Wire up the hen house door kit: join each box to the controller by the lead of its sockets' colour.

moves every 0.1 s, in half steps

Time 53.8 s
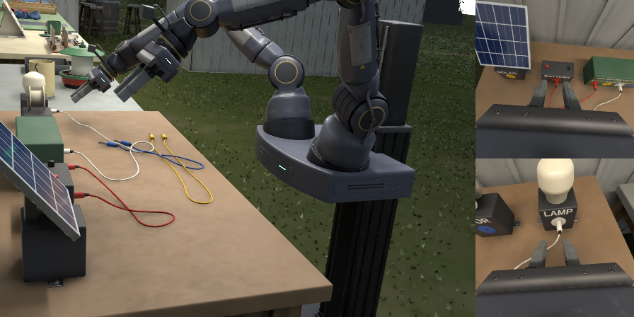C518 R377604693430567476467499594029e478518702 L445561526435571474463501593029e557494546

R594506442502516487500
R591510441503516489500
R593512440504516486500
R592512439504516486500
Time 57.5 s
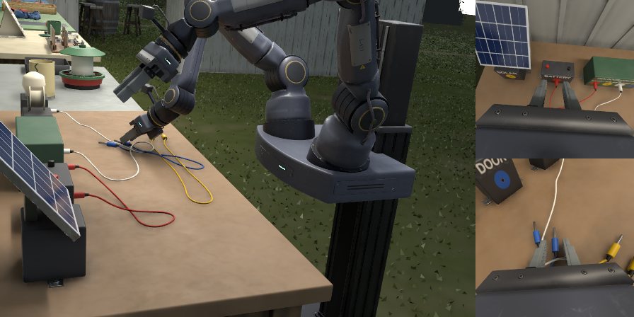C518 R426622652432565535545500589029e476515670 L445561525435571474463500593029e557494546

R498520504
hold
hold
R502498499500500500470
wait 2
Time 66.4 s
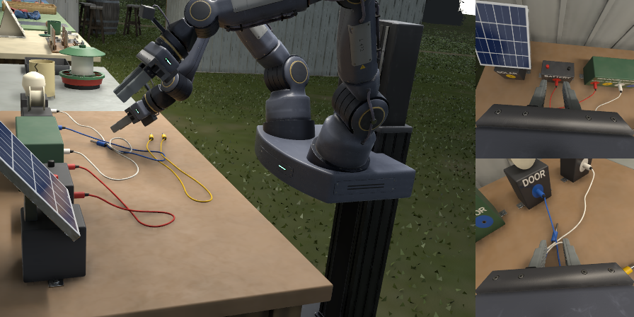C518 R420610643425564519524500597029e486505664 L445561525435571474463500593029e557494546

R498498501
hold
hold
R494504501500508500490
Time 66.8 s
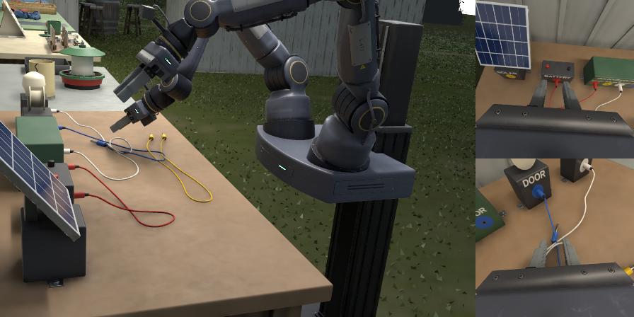C518 R419610643426564519525500597029e486505664 L445561525435571474463500593029e557494546

R486510503500516500500
R481516504500518500500
R480516505500518500500
R478516506500520500500
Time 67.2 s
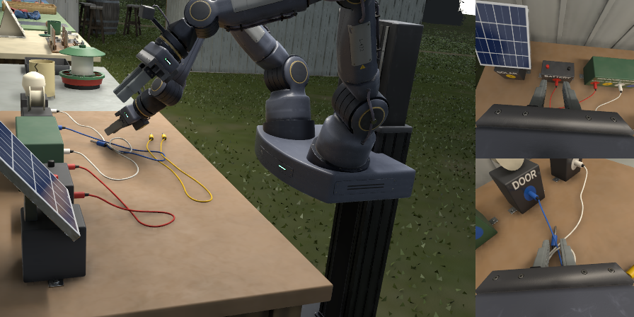C518 R415614644429564529538500592019e483509660 L445561525435571474463500593029e557494546

R480514505500520500500
R482516505500518500500
R484518504500514500500
R490520503500508500500
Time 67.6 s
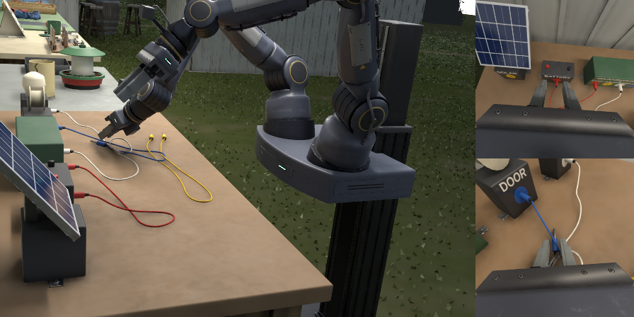C518 R411618644433564538549500587019e479515657 L445561525435571474463500593029e557494546

R495520503
R498522504
R498520504
R499512503
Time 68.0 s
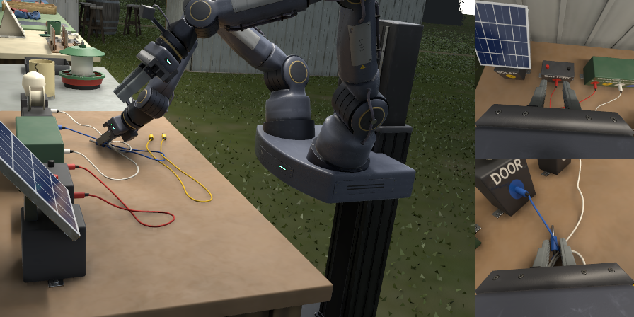C518 R410622645433564538549500587019e477519655 L445561525435571474463500593029e557494546

hold
hold
R503500501500500500480
hold
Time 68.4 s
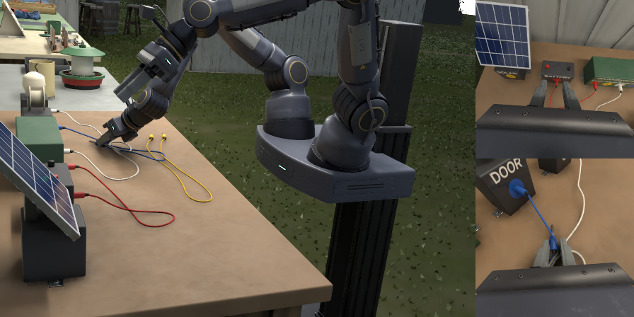C518 R410623645433564538549500587019e477519655 L445561525435571474463500593029e557494546

hold
hold
hold
R497500502500500500503
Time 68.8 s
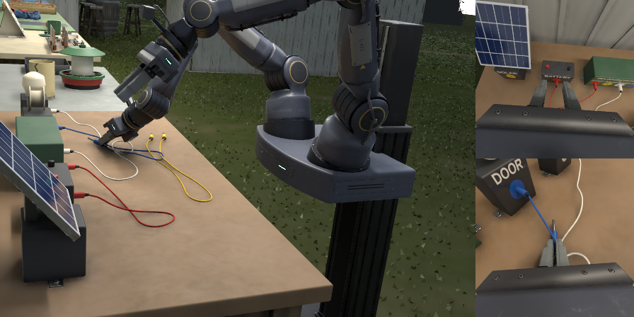C518 R410622645433564538549500587004e477519655 L445561525435571474463500593029e557494546

hold
hold
hold
hold
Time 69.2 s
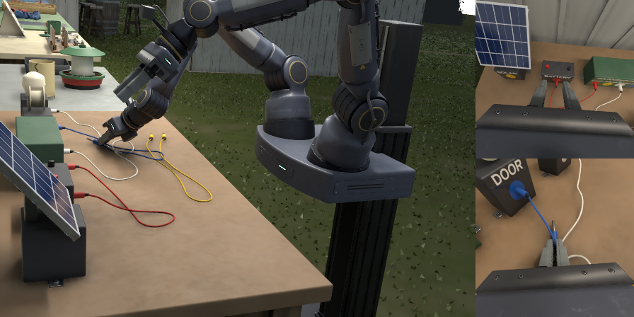C518 R409622645433564538549500587006e477519655 L445561525435571474463500593029e557494546

R503498501500500500510
hold
R502496499
R500486500498496501500
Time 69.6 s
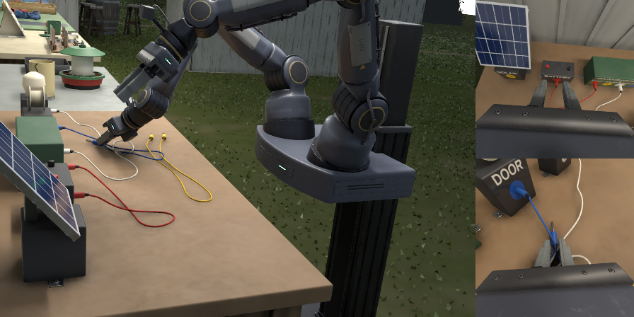C518 R410622645433564538549500587016e477519655 L445561525435571474463500593029e557494546

R498478501497490499500
R493482504499486498500
R487492505500482500500
R482498505500482500500
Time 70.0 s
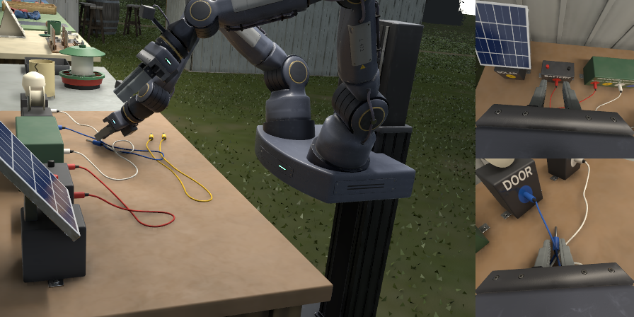C518 R407619645429564530539500592016e478515658 L445561525435571474463500593029e557494546

R482500505500482500500
R480498505500482500500
R478498506500482500500
R473500506498482501500
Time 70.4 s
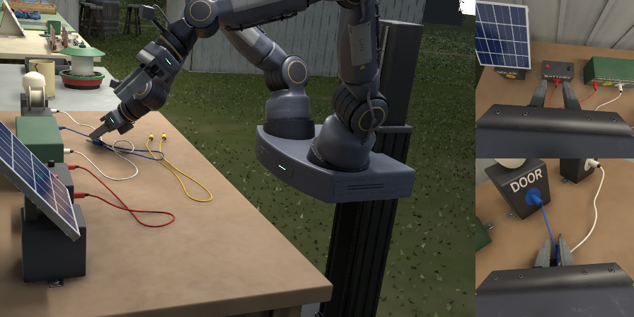C518 R402619646426564520527500596016e478515662 L445561525435571474463500593029e557494546

R474500503498482501500
R483502494500486500500
R491504480500490500500
R503510469500496500500
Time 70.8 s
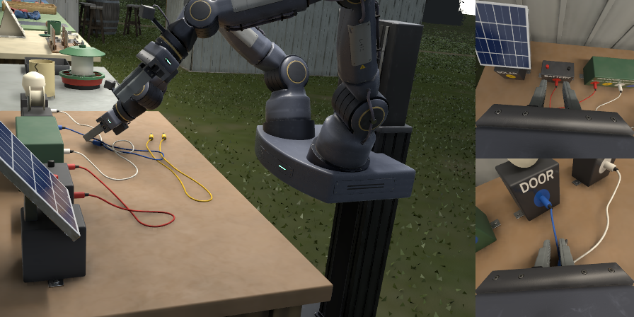C518 R399620644425564513518500598016e476516664 L445561525435571474463500593029e557494546

R513512463500502500500
R521512456500506500500
R522508453500508500508
R521502456500508500500
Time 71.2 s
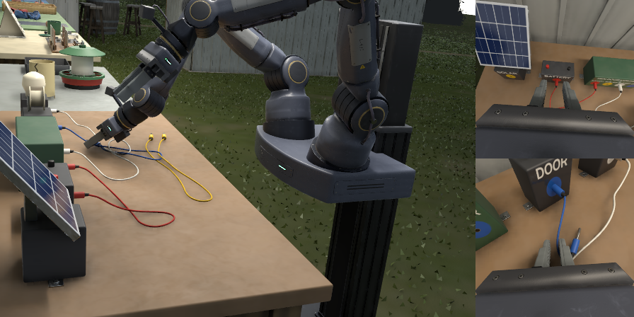C518 R402622634425565517522500598016e476519657 L445561525435571474463500593029e557494546

R519496461500506500514
R512484481500504500500
R507470501500506500500
R514460517498512501500
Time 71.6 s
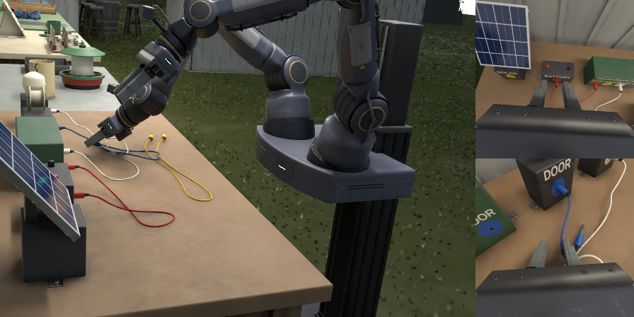C518 R405618631426564521527500596030e478518655 L445561525435571474463500593029e557494546

R526458526500518500500
R540466537500524500500
R545474543500526500500
R540480537500522500500
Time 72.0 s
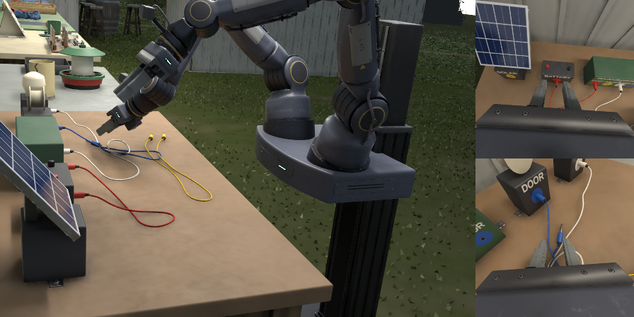C518 R413612639431564532542500591030e482512657 L445561525435571474463500593029e557494546

R531484526500518500500
R520492514
R507498505500504500500
R501498502
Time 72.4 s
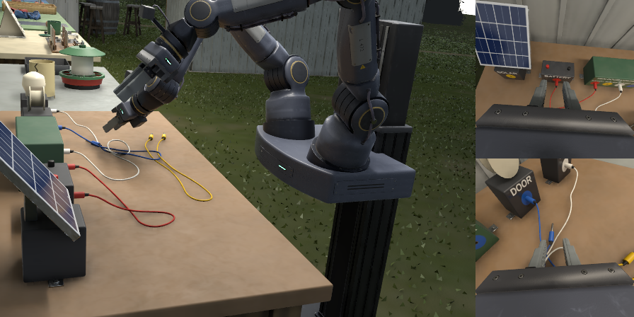C518 R416610641433565537548501588030e484510658 L445561525435571474463500593029e557494546

R501498502
R498500504500500500490
R483506510501504502500
R464514518501508502500
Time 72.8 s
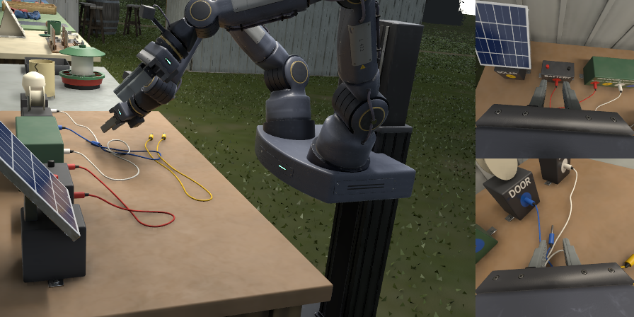C518 R413611642433564538550500587030e483510657 L445561525435571474463500593029e557494546

R455518521500510500500
R451518523500512500500
R454518524500512500500
R456520520500510500500
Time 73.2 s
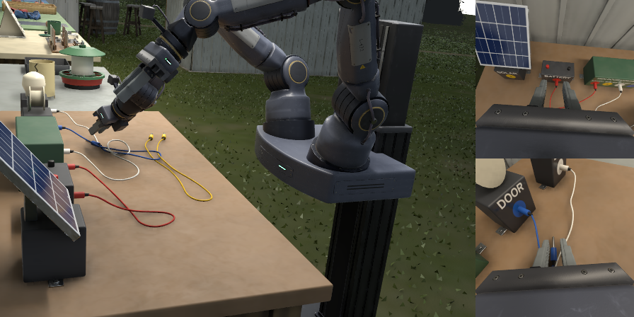C518 R403616647437564544557500582020e477518657 L445561525435571474463500593029e557494546

R469524515500506500500
R483528510500504500500
R494528506
R498526501
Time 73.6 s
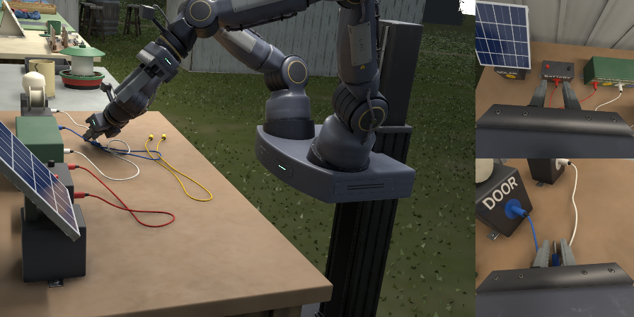C518 R399622649439564546560500580020e474524656 L445561525435571474463500593029e557494546

R505516497
R512504493
R519498489
R522498485
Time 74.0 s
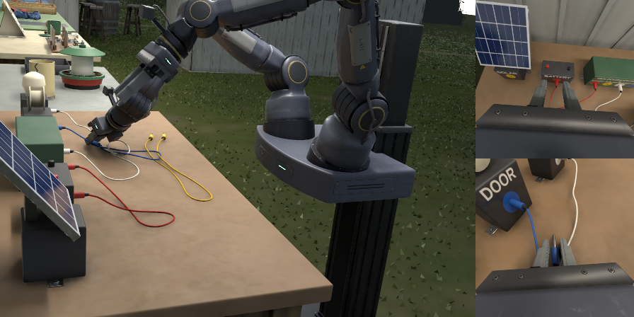C518 R401623647438564546559500580020e473525655 L445561525435571474463500593029e557494546

R522498485
R519500489
R514500492
R510500494
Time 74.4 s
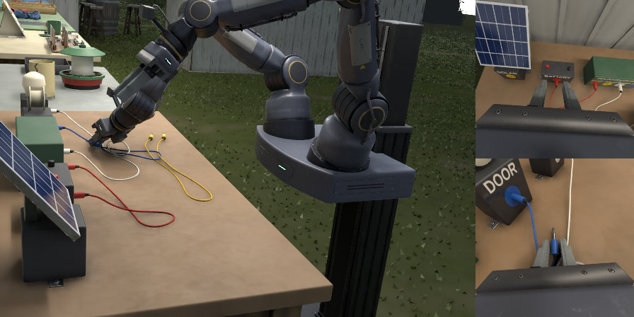C518 R404623645438564546559500580020e474524653 L445561525435571474463500593029e557494546

hold
R505498497
hold
hold
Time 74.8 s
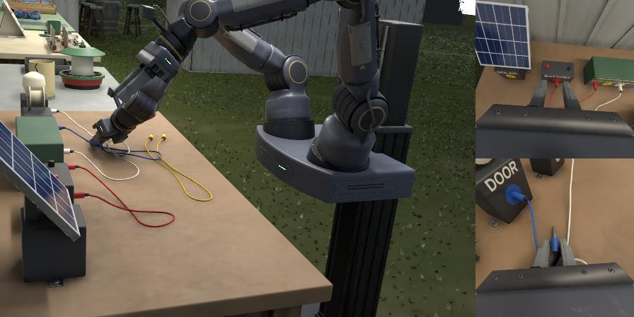C518 R405623644438564546559500580020e475524653 L445561525435571474463500593029e557494546

hold
hold
R501498502500500500480
hold
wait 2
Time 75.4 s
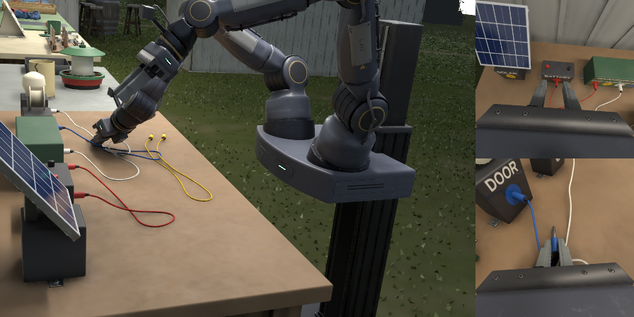C518 R405623644438564546559500580013e475524653 L445561525435571474463500593029e557494546

hold
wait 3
R501474502
R502448499498498501500
R504434491498492501500
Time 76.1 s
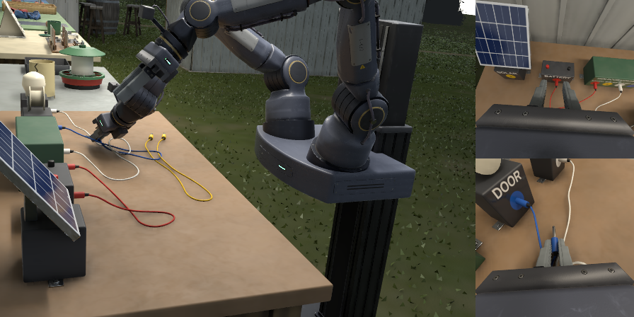C518 R405618644438564545559500581012e476520654 L445561525435571474463500593029e557494546

R507436484500482500500
R508458474500472500500
R511482466500466500500
R511496464500464500500
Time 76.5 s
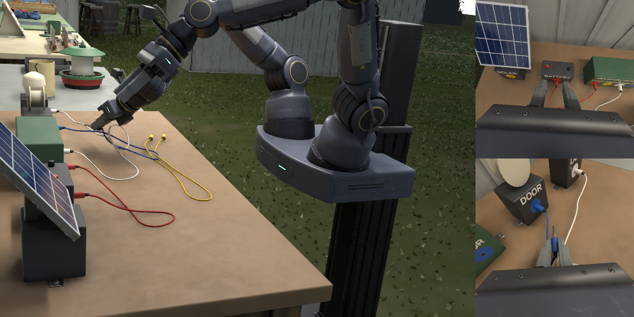C518 R407609639431564533543500590012e481512658 L445561525435571474463500593029e557494546

R513498463500462500500e513484502
R513498463500464500500
R513498463500464500500
R513498463498462501500
